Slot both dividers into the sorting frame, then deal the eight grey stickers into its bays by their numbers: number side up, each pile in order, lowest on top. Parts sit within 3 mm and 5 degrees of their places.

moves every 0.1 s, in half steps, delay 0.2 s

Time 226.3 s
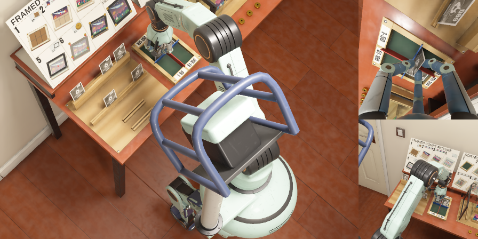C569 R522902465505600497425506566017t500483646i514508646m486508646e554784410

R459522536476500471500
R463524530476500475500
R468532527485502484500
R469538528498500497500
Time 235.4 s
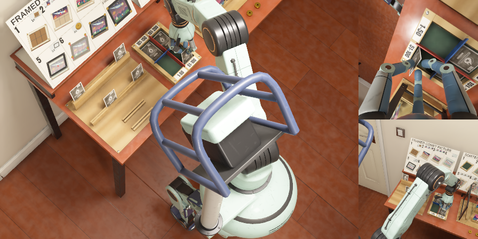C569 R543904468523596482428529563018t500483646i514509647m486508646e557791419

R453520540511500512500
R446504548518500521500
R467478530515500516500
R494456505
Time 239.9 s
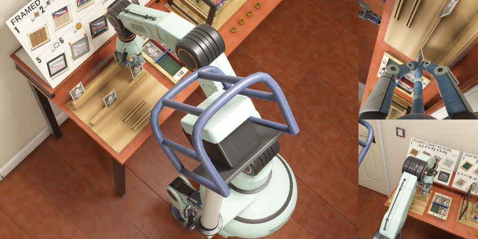C569 R499893445517597485426522564000t500491646i505503646m494503646e542786403

R582486529505502506500
R594484535506500508500
R600484537506500508500
R602486539506500508500
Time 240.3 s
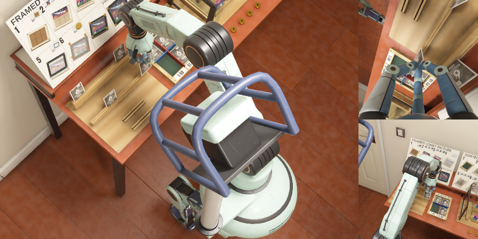C569 R515890451512599488426517565000t500491646i505503646m494503646e552779403

R602492536508500507500
R599498536508502507500
R591508534505502506500
R580520530504500505500
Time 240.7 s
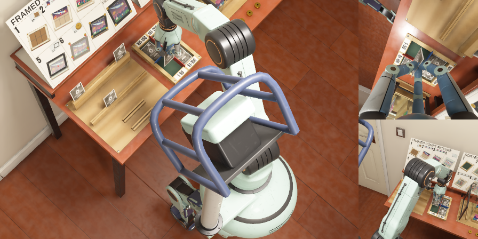C569 R534888458507599492425510566000t500491646i505503646m494503646e564773402

R549538518
R520550507503500500500
R504548502
R500536500
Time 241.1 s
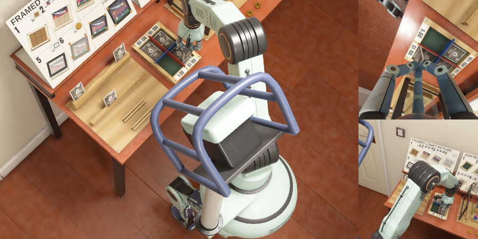C569 R548894463503600494425506566000t500491646i505503646m494503646e567775406

R500520500
hold
hold
hold
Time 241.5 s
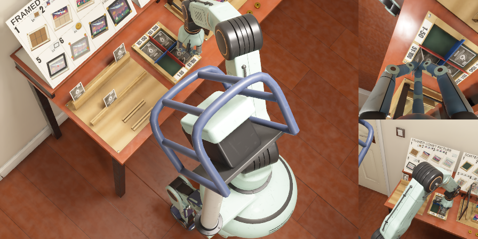C569 R549901463503600495425506566000t500491646i505503646m494503646e566777408

R499502498
R499506498
hold
R500504500t500506497i492495495m508496495
Rt500502499i497498498m503499498
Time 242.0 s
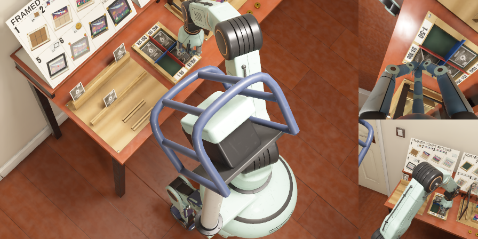C569 R549902463503600495425505566000t500491646i505503646m494503646e566777409

Rt500499500i501501500m499501500
Rt500497500i503501500m497501500
Rt500495500i504502500m496502500
Rt500492500i507504500m494503500
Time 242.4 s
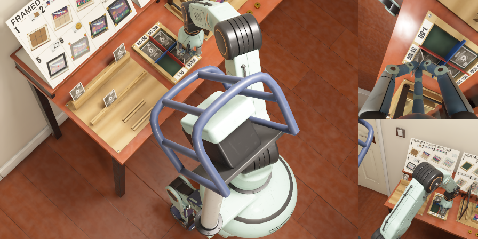C569 R549902463503600495425505566003t500489646i507504647m492505646e566777409

Rt500495500m494503500
Rt500498500i505503500
hold
hold
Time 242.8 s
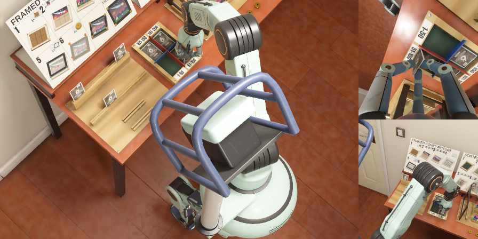C569 R549902463503600495425505566017t500482646i514508646m486507646e566777409

hold
R497500500498498494500
R497500500496498488500
R498502501497498490500
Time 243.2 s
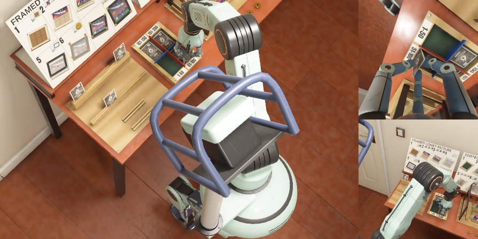C569 R548902463505600495425507566018t500483646i515509646m485508646e565777409

R498502501497500492500
hold
R500500500
hold
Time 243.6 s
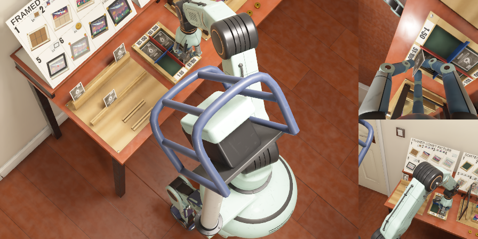C569 R548902463511599492426513566018t500483646i515509646m485508646e564779410

Rt500504500i496498500m503499500
hold
Rt500504500i496498500m503499500
Rt500504500i496498500m503498500
Rt500504500i496498500m503498500
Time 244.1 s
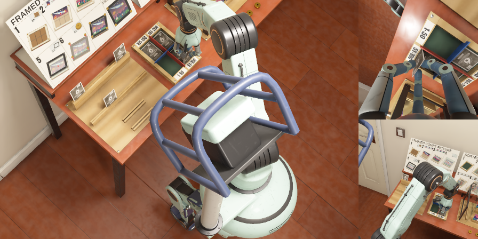C569 R548902463511599492426513566011t500487646i512507647m488507646e564779410

Rt500504500i496497500m503498500
Rt500504500i496497500m504498500
Rt500499500i495497500
Rt500502499i497498498m502499499
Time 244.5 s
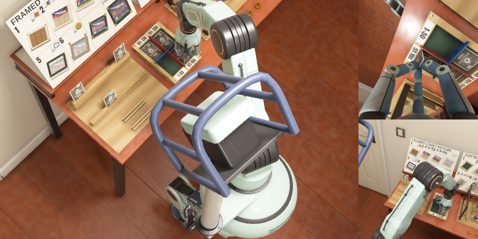C569 R548902463511599492426513566004t500491647i508505647m491505647e564779410

Rt500506497i494496495m505497496
Rt500510495i491494493m509495494
Rm509494494
hold
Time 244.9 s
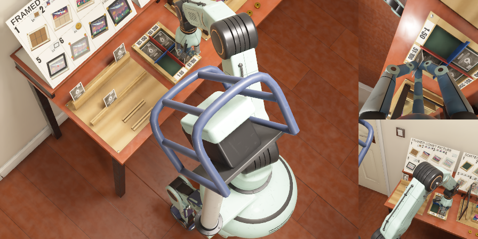C569 R548902463511599492426513566000t500492646i506504646m493505645e564779410

hold
R500498500501500502500
R502494499502500503500
R503492498502500503500
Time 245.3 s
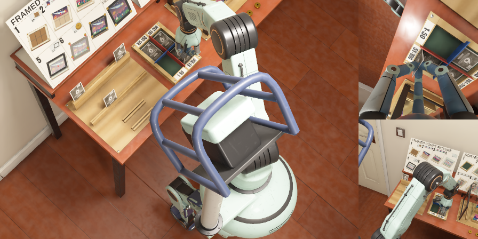C569 R548902463510599493426512566000t500492646i506504646m493504645e564779410

R504496499504500505500
hold
hold
hold
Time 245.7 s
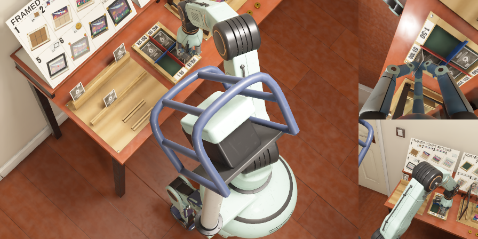C569 R549901463507600495425509566000t500492646i506504646m493504645e565777408

R500502500500502500500
R500506500500504500500
R500506500
R498504501500502500500t500506497i494495496m506496496
Rt500502499i498498499m502499499
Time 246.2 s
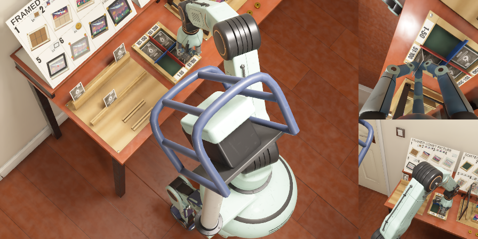C569 R549902463507600495426509567000t500492646i506504646m493504645e565778409

Rt500499500i501501500m499501500
Rt500497500i503502500m497501500
Rt500495500i504502500m496502500
Rt500493500i507503500m495502501
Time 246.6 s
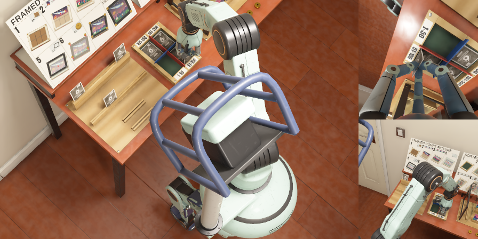C569 R549902463507600495427509568002t500490646i507505646m492506645e565778409

Rm495502501
hold
hold
Ri501501500
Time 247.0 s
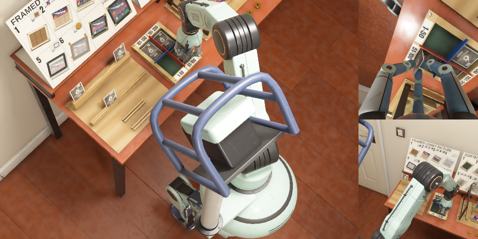C569 R549902463507600495427509568016t500483646i513508646m486508646e565778409

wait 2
R487504512489498488500
R471508524479496478500
R466512531478496474500
R469516528482498479500
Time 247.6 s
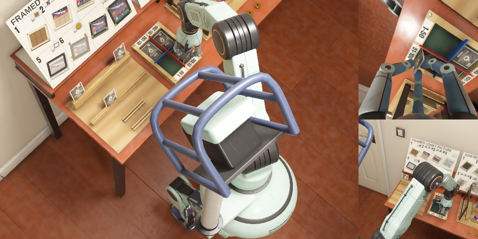C569 R546903466515598487427520565017t500483646i514509646m486508646e561783414

R469524526489500488500
R466528528498500497500
R453520540510500510500
R446504548518500521500
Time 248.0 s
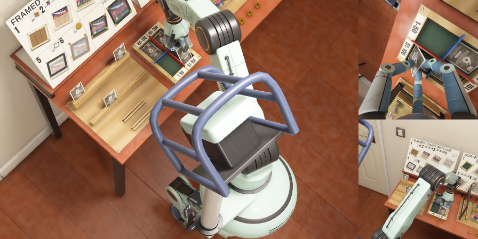C569 R540906471525595479429533563017t500483646i514509646m486508646e554796422

R467478530515500516500
R496458505
R511458492
R513470488501500502500
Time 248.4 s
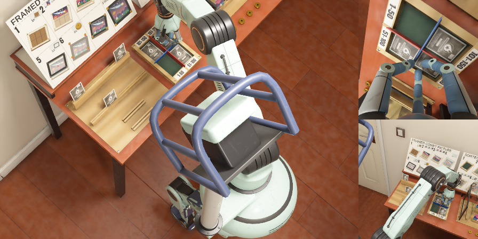C569 R532904478516598487427520565017t500483646i514509646m486508646e554794421

R508486491
hold
hold
hold
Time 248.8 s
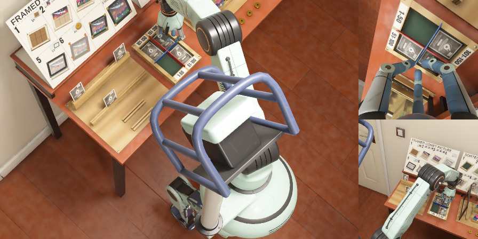C569 R534900476515598488426519565017t500483646i514509646m486508646e556790418

R486482495
R470464490
R451450484
R439442478499500498500
R429446476
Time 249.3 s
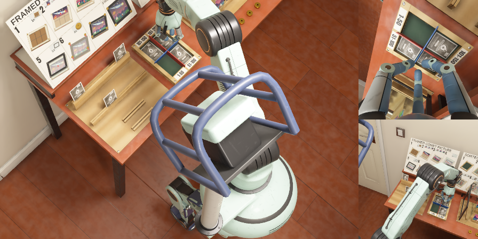C569 R530895475515598488426519565017t500483646i514509646m486508646e554788416

R422456473497500500500
R416470471
R413484470497500500500
R410494470
